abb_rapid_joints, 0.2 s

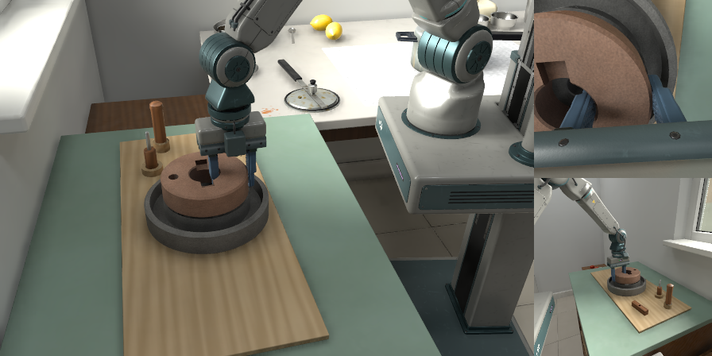R joints -31 32 -3 105 2 44 103, 500 239 77, 0 -1 -100, -97 -24 0, 51. Torso joints 455. Camera 451 1011 602, -1 -83 -56, -100 2 0
MoveAbsJ [-31.2,31.8,-3.2,104.8,2.1,43.7,103.2], vmax, fine, tool0;
g_MoveTo 50.6;
Set_torso [455.0];

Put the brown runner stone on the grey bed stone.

MoveAbsJ [-31.5,30.9,-3.4,105.9,1.8,42.1,103.6], vmax, fine, tool0;
g_MoveTo 40.6;
